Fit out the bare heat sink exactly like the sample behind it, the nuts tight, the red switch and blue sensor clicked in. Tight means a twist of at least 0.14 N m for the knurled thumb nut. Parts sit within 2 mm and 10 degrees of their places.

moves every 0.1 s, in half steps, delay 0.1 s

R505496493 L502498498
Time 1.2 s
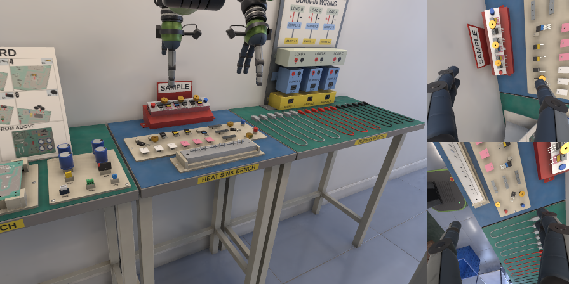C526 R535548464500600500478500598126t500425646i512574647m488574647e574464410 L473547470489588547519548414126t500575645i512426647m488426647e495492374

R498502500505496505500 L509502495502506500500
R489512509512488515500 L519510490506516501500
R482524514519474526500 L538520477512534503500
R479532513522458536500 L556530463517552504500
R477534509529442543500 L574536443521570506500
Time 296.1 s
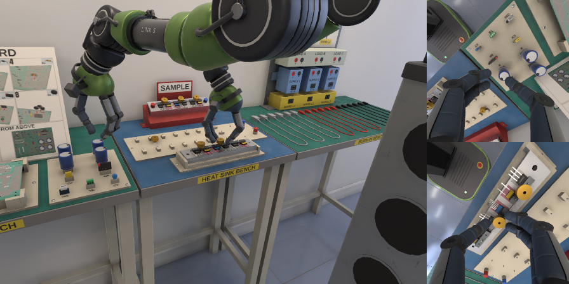C526 R516587430499600499401499515025t500478645i512520647m488520647e573495408 L441574402500600500404500528024t500521646i512480647m488480646e519504337

R502498502502364500500
R504498502502364500500
R502498502502364500500
R502498502502362500500
R500500502502362502500
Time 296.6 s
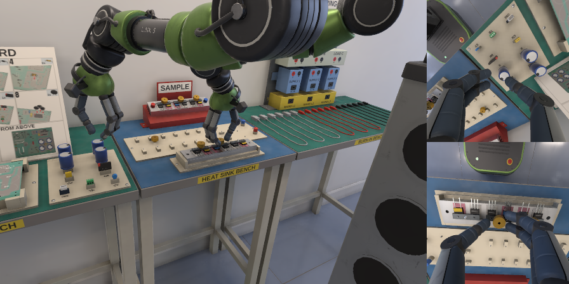C526 R516587431500600498435499424025t500478645i512520647m488520647e582499401 L441574402500600500404500528024t500521646i512480647m488480646e519504337

R500500500502364502500
R500498500502364502500
R500498498500364502500
R500498498500380504500
R500498500500422504500
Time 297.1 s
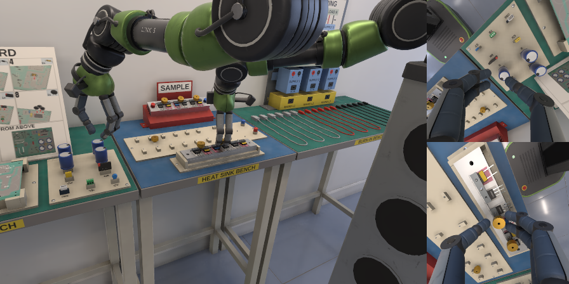C526 R515587431502600499530499405025t500478645i512520647m488520647e599503397 L441574402500600500404500528024t500521646i512480647m488480646e519504337

R500498500
hold
hold
R500500498500500502500
hold
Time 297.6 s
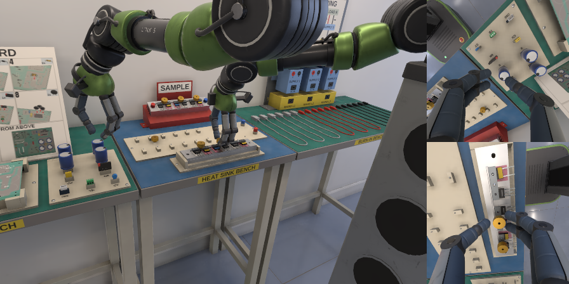C526 R515587431501600500545500411025t500478645i512520647m488520647e602504396 L441574402500600500404500528024t500521646i512480647m488480646e519504337

hold
Rt500504500i500495500m500494500
R502498498500502500500
R502498498500508500500i500495500
R502498498500518500500t500504501i500495500m500494500
R502498498500536500500t500504501i500495500m500494500
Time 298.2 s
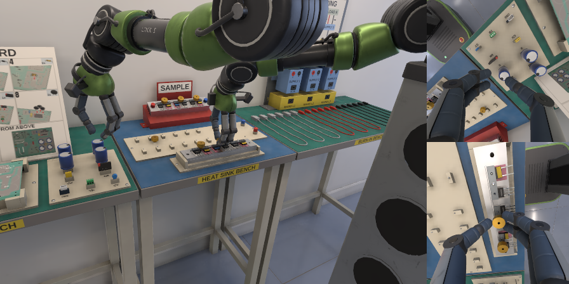C526 R515587431501600500541500409016t500482645i512515647m488515647e602504396 L441574402500600500404500528024t500521646i512480647m488480646e519504337

R502500500500552500500t500502500i500499500m500499499
R502500500500562500500t500509496i500493497m500492496
R502500500500566500500t500519490i500486493m500485492
R502500500500566500500t500522489i500483492m500481492
R504498500500566500500t500516492i500487494m500485494
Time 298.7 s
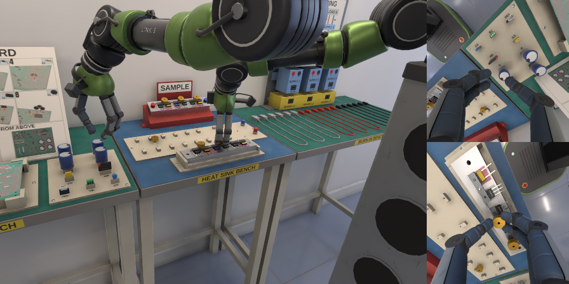C526 R515588431500600499498499400010t500485644i512513646m488513646e595503398 L441574402500600500404500528024t500521646i512480647m488480646e519504337

R504496500500566500500t500516493i500487495m500484494
R504498500500566500500t500519491i500485494m500483493
R504498500502568498500i500484494m500482493
R504498498500568498500i500484493m500482492
R504498500500568498500t500520490m500481492
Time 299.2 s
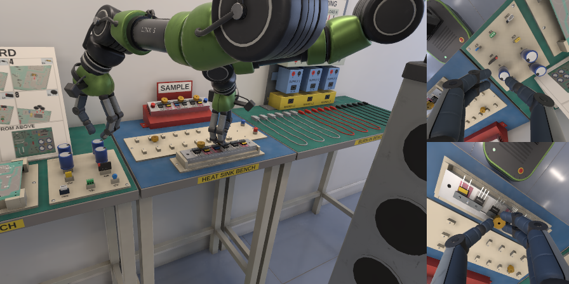C526 R515588431500600500450500413010t500485644i512512646m488513646e586500399 L441574402500600500404500528024t500521646i512480647m488480646e519504337

R504498500500566500500i500483493
R504498500500566500500t500521489
R504498500500566500500t500522489i500482492m500480491
R504498498500566498500t500522488m500479490
R504498498500566498500i500481491
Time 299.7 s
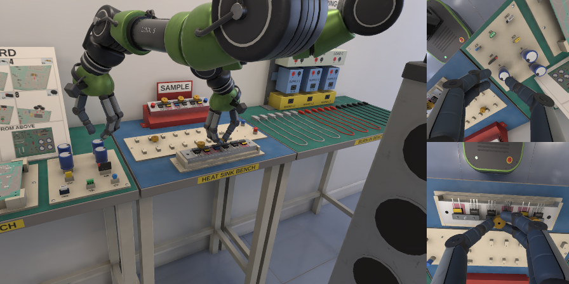C526 R516588431499600500414499448010t500486644i512512646m488513646e578498402 L441574402500600500404500528024t500521646i512480647m488480646e519504337

R504498498500566498500
R504498498500568500500
R504498498500568500500
R504498500500568500500
R504498500500566500500
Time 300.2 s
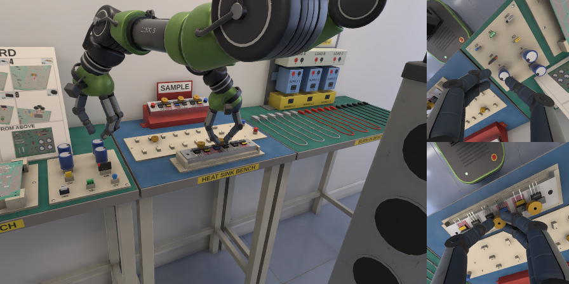C526 R516588430499600500400499496010t500486644i512512646m488513646e573495406 L441574402500600500404500528024t500521646i512480647m488480646e519504337

R504498498500566500500
R504498498498568500500
R504498498498564500500
R504498500498546500500
hold
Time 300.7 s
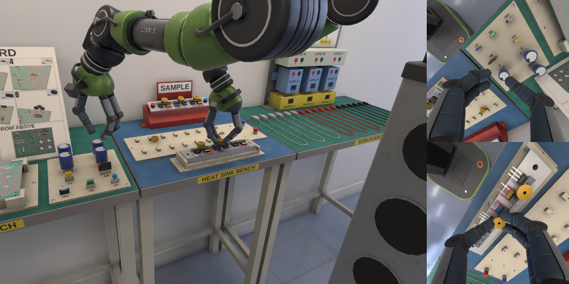C526 R516588430499600500409499542010t500486644i512512646m488513646e573495409 L441574402500600500404500528024t500521646i512480647m488480646e519504337

hold
hold
hold
R504498500500514500500
R504498500500528500500
R504498500500540500500
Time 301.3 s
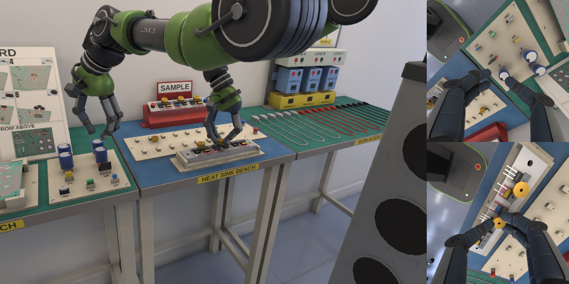C526 R516588430499600500412500548010t500486644i512512646m488513646e573495410 L441574402500600500404500528024t500521646i512480647m488480646e519504337

R504498498500542500500
R504498500500530500500
R504498500
hold
hold
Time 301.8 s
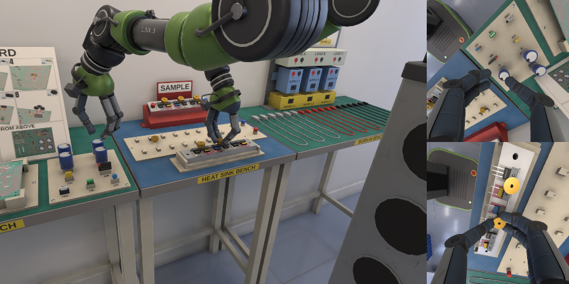C526 R515588430499600500425500566010t500486644i512512646m488514647e575495410 L441574402500600500404500528024t500521646i512480647m488480646e519504337

R504498500500516500500
R504498500500530500500
R504498500500540500500
R504498500500540500500t500522489i500484492m500476489
R506498501500530500500
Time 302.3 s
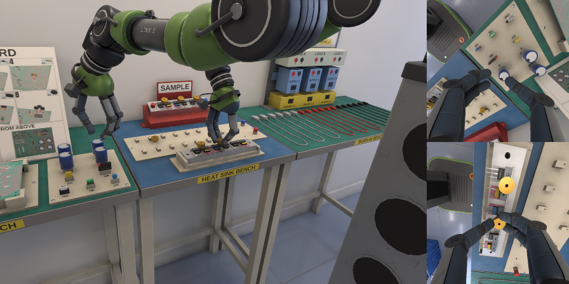C526 R515588430500600500437500578009t500486644i512509645m488515647e576496411 L441574402500600500404500528024t500521646i512480647m488480646e519504337

Rt500521490i500486494
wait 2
Rt500516493i500491496m500480492
Rt500506498i500497499m500493498
Rt500499500i500501500m500501500
Rt500498500i500502500m500502500
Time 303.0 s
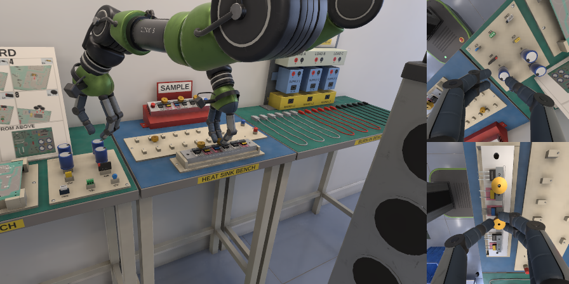C526 R515587430500600500445500583011t500485644i512510646m488516647e577496411 L441574402500600500404500528024t500521646i512480647m488480646e520504337

Rt500497500i500502499m500503500
Rt500496500i500503499m500503500
Rt500493500i500509499m500505499
Rt500495501i500510500m500504499
Ri500510500m500502499
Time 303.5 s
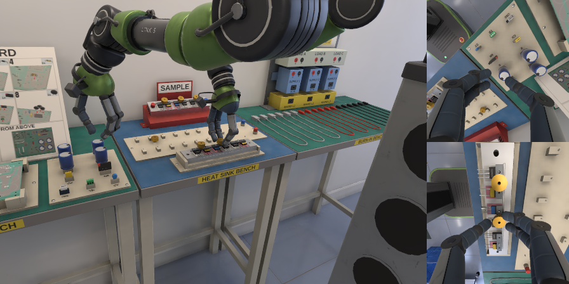C526 R516587430500600500445500584025t500478644i512519646m488521647e577496411 L441574402500600500404500528024t500521646i512480647m488480646e520504337

Ri500504501
Ri500500501
hold
R502496500
R502494500
hold
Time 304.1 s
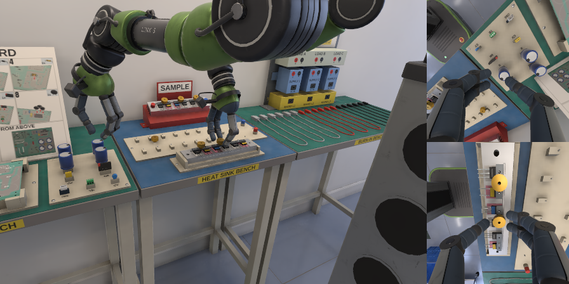C526 R516587430500600500445500583028t500477645i512522647m488522646e578496411 L441574402500600500404500528024t500521646i512480647m488480646e519504337

R502492498
R502490498
R502486498
R504482500
R502480500
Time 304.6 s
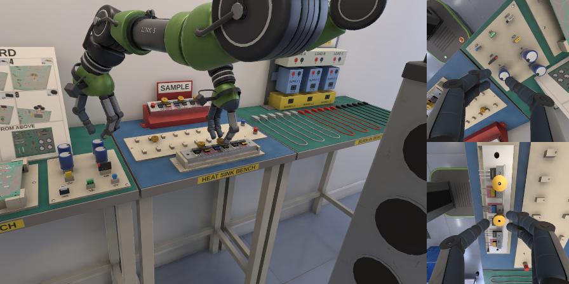C526 R516585430500600500445500583028t500477645i512522647m488522646e579497410 L441574402500600500404500528024t500521646i512480647m488480646e519504337

R502480500
R502484500
hold
hold
hold
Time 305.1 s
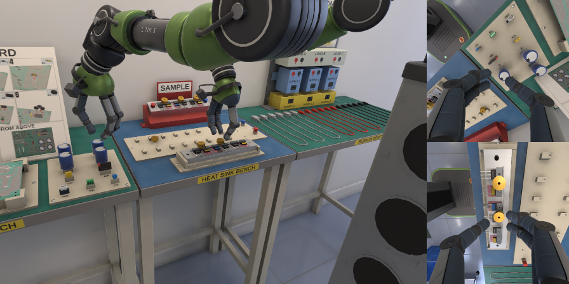C526 R516582430500600500445500583028t500477645i512522647m488522646e580497409 L441574402500600500404500528024t500521646i512480647m488480646e519504337

R504500502t500503501i500495500m500496501 L502500502t500503500i500497500m500497500
R508498503t500504501 L504500504500498500500
R513498507t500504500i500494500m500495500 L507502509500494500500i500497500
R517496510t500502499i500498499m500498499 L510502513500490500500
R526496515503500508500t500507497i500495498m500494498 L514506520500484500500
R535492522506500515500t500503500i500498500m500497500 L520510530500480500500
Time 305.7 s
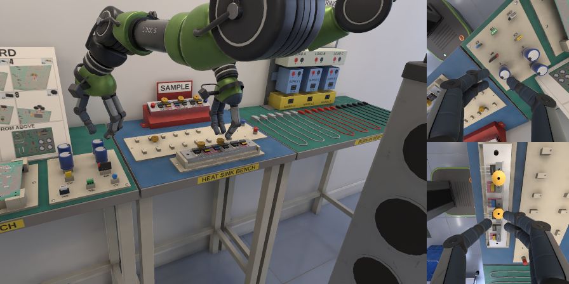C526 R518582432499600500445499583017t500482645i512516646m488517646e582498409 L442574404500600500403500523030t500524646i512477647m488477646e518504338

R552488534511500521500t500505499i500496499m500496499 L527516545500468502500
R570484546515500522500t500509496i500492497m500492497 L536522562500458502500
R587484558517500524500t500498500i500501500m500501500 L543526577500448500500
R599482567519500522500t500497502i500502501m500502501 L549530587498442500500
R605482572520500516500 L549532591498438500500
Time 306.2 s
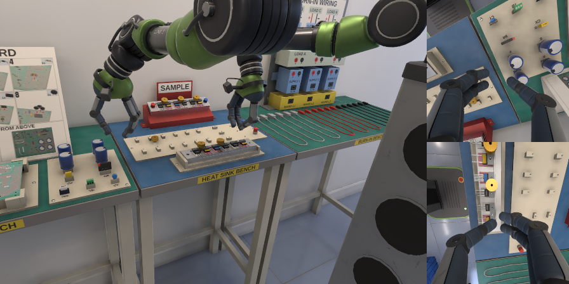C526 R533579442482598510446482582010t500486644i512513645m488513645e602504401 L450580418500600500400500491030t500524646i512477647m488477646e511504347

R605482574521502510500 L549532591500438500500
R603484574518502502500i500501501 L547532589500440500500
R603484574516502496500 L547530587500442500500
R603484574515502494500 L541526578500446500500
R603484574517502494500 L538522568500452500500
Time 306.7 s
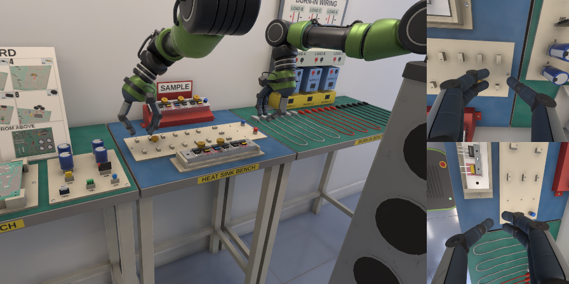C526 R555575459479595522448470580014t500484646i512515647m488514646e612504394 L460587437499600499414499449030t500524646i512477647m488477646e504499371

R603484574515504492500 L530518553500462500500
R599484571513504490500 L525514541502470498500
R584486563509504489500 L515510524502480498500
R566490549507502489500 L508510513
R546494533 L503508506500496500500
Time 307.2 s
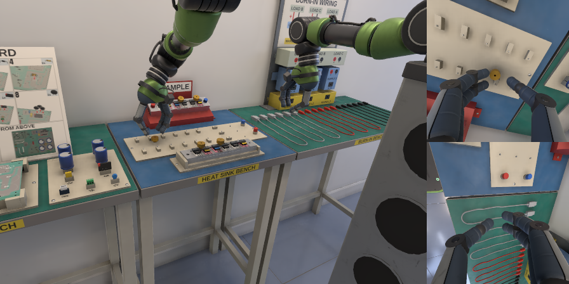C526 R575572473485594530448466578014t500484646i512515647m488514646e613504393 L465591446500600500427500432030t500524646i512477647m488477646e501492386

R529496521 L502506500
R515496510
R507498505502500498500 L502502498
L500500498
hold
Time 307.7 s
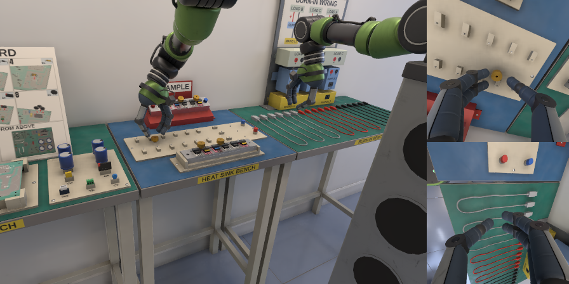C526 R579572476487594531447467578014t500484646i512515647m488514646e612504394 L465592446500600500427500432030t500524646i512477647m488477646e501491388

L500498498
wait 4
L500498496
hold
hold
hold
L502494498
L502490498
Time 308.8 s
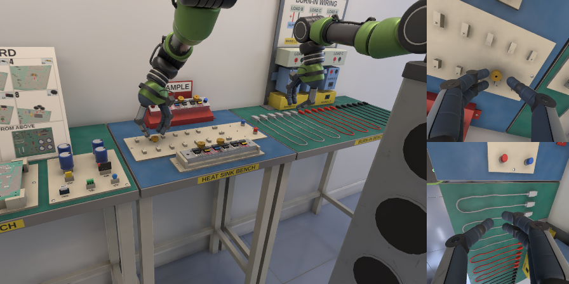C526 R579572477487594532447467578014t500484646i512515647m488514646e612504394 L465592446500600500427500432030t500524646i512477647m488477646e501491387

L502482498
L500476498
L500468498
L500462498
L502464498
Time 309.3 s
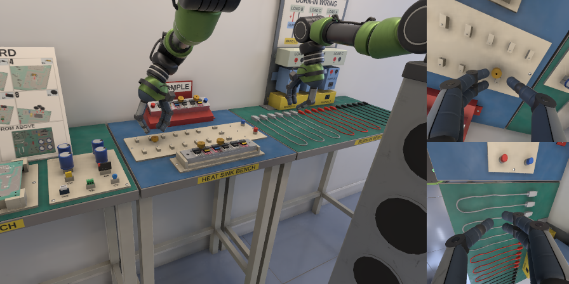C526 R579572477487594532447467578014t500484646i512515647m488514646e612504394 L465587446500600500427500432030t500524646i512477647m488477646e502494383

L502470498
L502482498
hold
hold
hold
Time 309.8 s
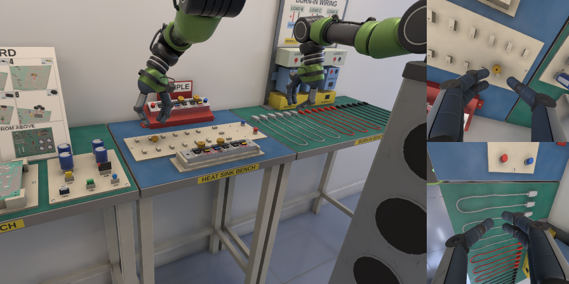C526 R579572477487594532447467578014t500484646i512515647m488514646e612504394 L465583446500600500427500432030t500524646i512477647m488477646e502495381

L500502498
L500506498
L500514498
L500520498
L500528500
L500534500
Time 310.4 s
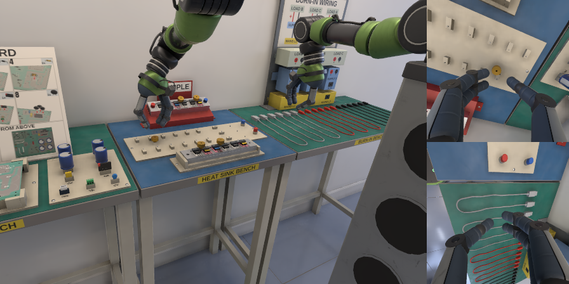C526 R579572477487594532447467578014t500484646i512515647m488514646e612504394 L465586446500600500427500432030t500524646i512477647m488477646e502494383

L500532498500498500500
L500524498
L500514498
L500508498
hold
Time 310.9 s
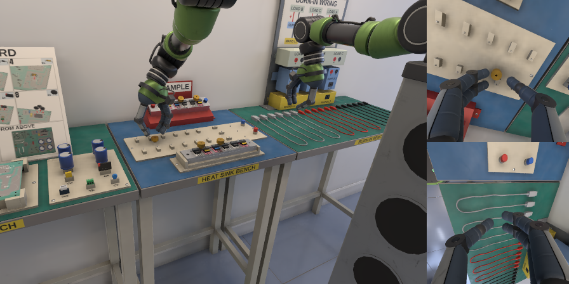C526 R579572477487594532447467578014t500484646i512515647m488514646e612504394 L465591446500600499428499431030t500524646i512477647m488477646e500491388

L502502498
hold
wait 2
L500494498
L500490498
L500484496
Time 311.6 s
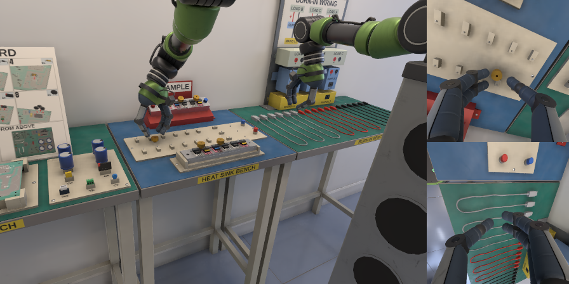C526 R579572477487594532447467578014t500484646i512515647m488514646e612504394 L465591446500600500428499431030t500524646i512477647m488477646e500491388

L502476496
L502468496
L500460498
L500464498
L500468500
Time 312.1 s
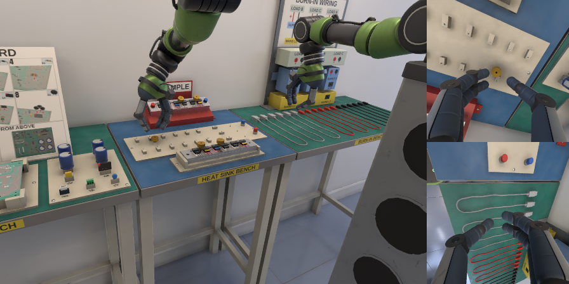C526 R579572477487594532447467578014t500484646i512515647m488514646e612504394 L465586446500600500428500431030t500524646i512477647m488477646e502494383

L502482498
R500498498
hold
hold
L500502498t500498500i500502500m500501500
L500506500t500495498i500504499m500503499
